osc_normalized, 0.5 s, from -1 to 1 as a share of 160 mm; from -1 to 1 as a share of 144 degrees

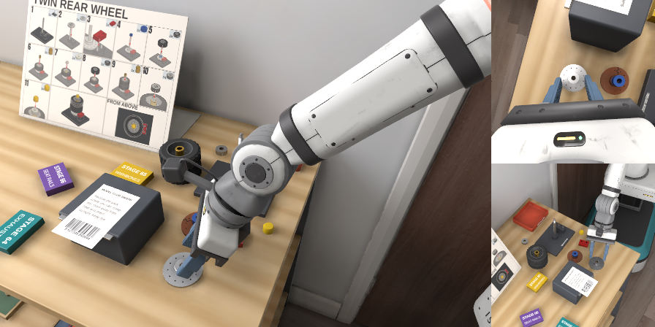R 674 -2 42, 47 7 -88, 14 -99 0, 44. Camera 553 304 492, 10 -77 -63, -99 -17 4

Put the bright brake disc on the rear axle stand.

[0.068, 0.013, -0.132, 0.000, 0.000, 0.000, 0.20]
